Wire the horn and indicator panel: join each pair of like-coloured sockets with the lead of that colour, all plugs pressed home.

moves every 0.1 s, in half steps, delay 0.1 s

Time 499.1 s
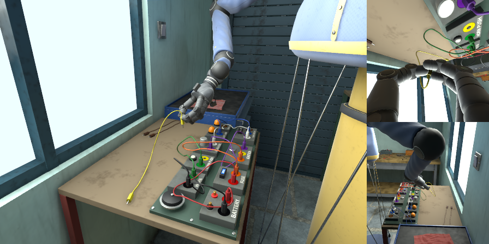C521 R504579452440569460549492413000t500490659i515499657m485518662e549472587

R552516441517500512500
R551522439516502510500e483634424
R548528438513502509500e493642413
R545538440510502508500e509636414
R539552447507502506500e519614427
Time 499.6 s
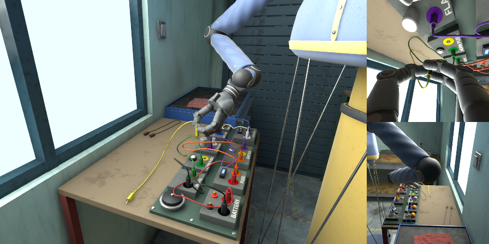C521 R518586437435570470549508413000t500490659i515499657m485517662e546506566

R529552458e529578453
R515532475t500519486i500491493m500477488e522540481
R505512491t500521484i500489492m500476486
Rt500519486i500491493m500478488
R501500497t500516489i500493495m500480490
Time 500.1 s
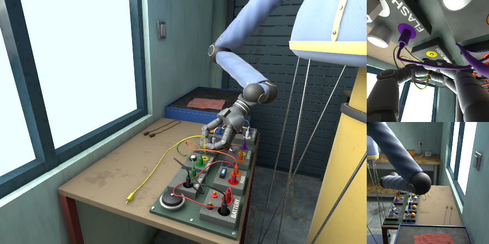C521 R523595431434570472548511413000t500490658i515499657m485518662e550518560

Rt500513492i500496497m500483492
R503498497t500510493i500498498m500485493
hold
hold
hold
R501502497500498504500
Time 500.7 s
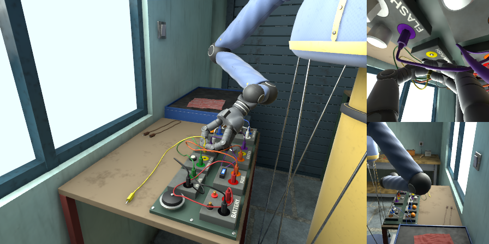C521 R522595430434569472548511413000t500490659i515500657m485517662e550518559

R503506497500496509500e519504507
R504508498501496511500
R504508500e527506510
R504508498e525502511
R504506498e512498508
